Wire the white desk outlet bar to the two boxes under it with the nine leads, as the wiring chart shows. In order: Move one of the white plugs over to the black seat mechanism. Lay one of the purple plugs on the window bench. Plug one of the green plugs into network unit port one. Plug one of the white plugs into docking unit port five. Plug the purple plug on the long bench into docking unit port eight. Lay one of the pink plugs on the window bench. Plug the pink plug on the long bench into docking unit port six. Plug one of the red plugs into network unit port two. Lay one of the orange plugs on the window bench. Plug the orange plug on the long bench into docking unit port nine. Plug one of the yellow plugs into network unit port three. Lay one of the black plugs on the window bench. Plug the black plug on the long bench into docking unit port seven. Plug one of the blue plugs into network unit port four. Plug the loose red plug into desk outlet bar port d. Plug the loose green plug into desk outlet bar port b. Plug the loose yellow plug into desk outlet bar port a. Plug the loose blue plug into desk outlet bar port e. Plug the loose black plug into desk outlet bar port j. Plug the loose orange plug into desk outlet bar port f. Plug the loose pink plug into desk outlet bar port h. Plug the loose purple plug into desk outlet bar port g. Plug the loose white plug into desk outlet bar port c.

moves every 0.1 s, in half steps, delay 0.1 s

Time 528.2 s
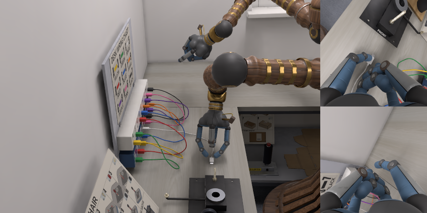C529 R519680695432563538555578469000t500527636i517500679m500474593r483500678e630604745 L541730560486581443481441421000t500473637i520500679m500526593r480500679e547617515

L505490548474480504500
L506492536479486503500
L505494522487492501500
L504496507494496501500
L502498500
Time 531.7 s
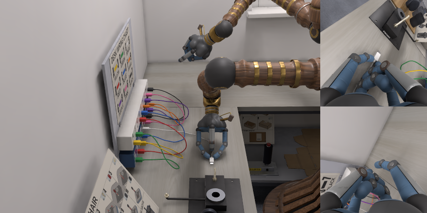C529 R519680695432563538555578469000t500527636i517500679m500474593r483500678e629604745 L542738563492568427493426433000t500473637i515503677m500526594r485503677e545629530

Li479489485r521489485
hold
hold
hold
hold
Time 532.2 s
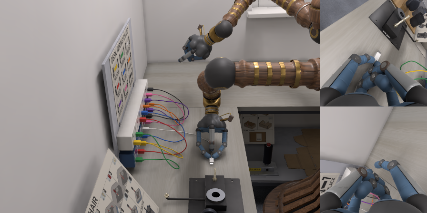C529 R519680695432563538555578469000t500527637i517500679m500474593r483500678e629604745 L541738563492568427493426433000t500473637i511503675m500526593r488503675e545629530

hold
hold
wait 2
L503508497
L502504492e500496498
L503496488
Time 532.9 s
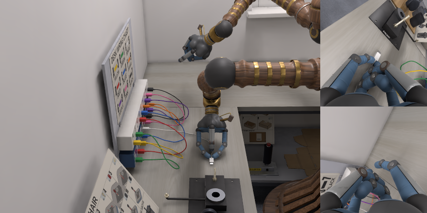C529 R519680695432563538555578469000t500527636i517500679m500474593r483500678e630604745 L541738563492568427493427433000t500473637i511501675m500526593r488501675e545628530

L501490486
L499488487i482495487r518495487
L498482491502502500500i482500487r518500487
L489468495500508500500i482501487r518503488
L480454497500512500500i481500487
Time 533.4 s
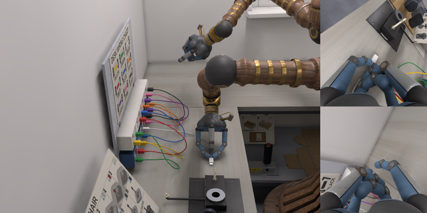C529 R519680695432563538555578469000t500527636i517500679m500474593r483500678e630604745 L540734560491569428491427432000t500473637i511493675m500526594r488493675e546623526

L470450497500518500500i481497486e506458491
L462452495500522500500i480496486r518501488e508454494
L462456497500522500500
L466462498500520502500
L474474498500516502500
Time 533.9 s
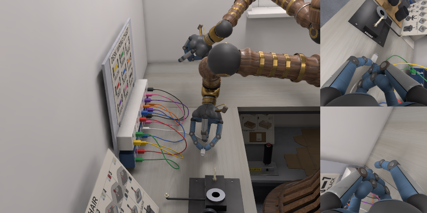C529 R519680695432563538555578469000t500527637i517500679m500474593r483500678e630604745 L531721560478569431479427434000t500474636i511490675m500526594r488493675e548612523

L484484496500510500500
L495492497i485501489r515499489
L499498498i489503492r512495491
hold
Lr504494497
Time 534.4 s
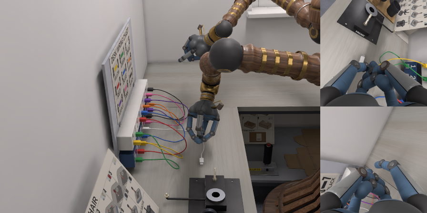C529 R519680695432563538555578469000t500527636i517500679m500474593r483500678e630604745 L527718560474569432475427436000t500473637i494483662m500526593r504499665e548610522

hold
hold
L501486496
L501468494500502500500
L500440490500504500500
R503498495 L498416483500506500500e522436477
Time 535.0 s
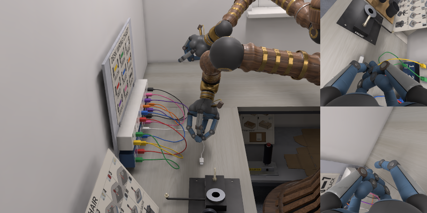C529 R519680695432563538555578469000t500527637i517500679m500474593r483500678e630604745 L527714559473569432474427436000t500473637i493483662m500526594r504498664e550605520

R504498484500498500500 L495406468500512500500
R506500468500496500500 L493408453498520501500
R508502442500492500500 L490430432498528501500e536460410
R512504418500486498500 L484452420498532501500e539478390
R513506404500484498500 L482472413498534501500e541496380
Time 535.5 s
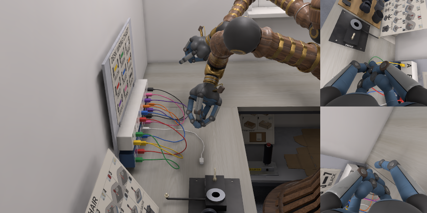C529 R520681686431563534556577471000t500527636i517500679m500474593r483500678e624605743 L524692548461568438464427443000t500473637i493483662m500526594r505498664e560588499

R512508398500484500500 L484482414498536501500e544518371
R512510400498484500500 L487486417498536501500e554520371
R513508402499484498500 L487486419497534503500e569498387
R515506403500484498500 L485484418499536504500e588476400
R516506401500484498500 L485482418499536504500
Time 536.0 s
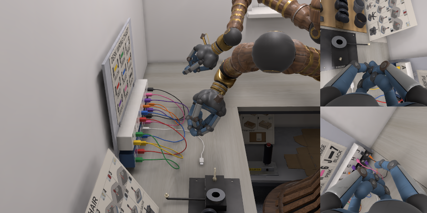C529 R523683656427564522561577481000t500527636i517500679m500474593r483500678e609606733 L518686523440566455447425461000t500474637i493483662m500526594r505498664e579587466

R513508402499484498500 L485484416499536504500
R513510404499484498500 L485486418499536504500
R513508406500484498500 L484486420499534504500
R513508406500484500500e446508444 L484484420501534502500
R513508404498484500500 L484486422501534502500e624508429
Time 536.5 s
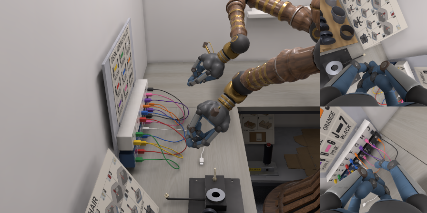C529 R526686628425565511565576491000t500527636i517500679m500474593r483500678e594609719 L512682501427564476439423481000t500473637i493483662m500526594r505498664e611581444

R513508402499484498500 L484486424501534502500e621542426
R514508400499484498500 L486488439501528502500e595550439
R514508400499484498500 L492490459501518504500e561538461
R513508404499484498500 L496494481501510502500e529524480
R513508404500482500500 Le508514492
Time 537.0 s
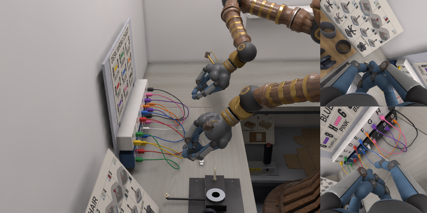C529 R529688603426567501567574499000t500527636i517500679m500474593r483500678e580612701 L509680488423563492437423494000t500473637i493483662m500526594r505498664e633589431

R513508404500482500500
R515510403499482498500 L502498500
R514514409499476498500
R512518418500470500500
R509524445500466500500
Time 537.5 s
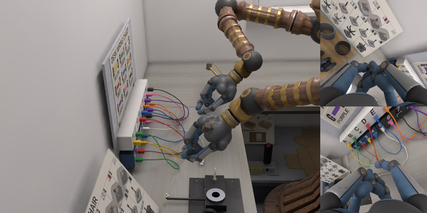C529 R532692576428568487567573512000t500527637i517500679m500474593r483500678e572617684 L509680487423563493437423494000t500473637i493483662m500526594r505498664e633589431

R505530472498462500500
R502532492498462500500e516512553
R501532504498462500500e521512559
R501532506498462501500e522512561
R500532508498462500500 L502498500
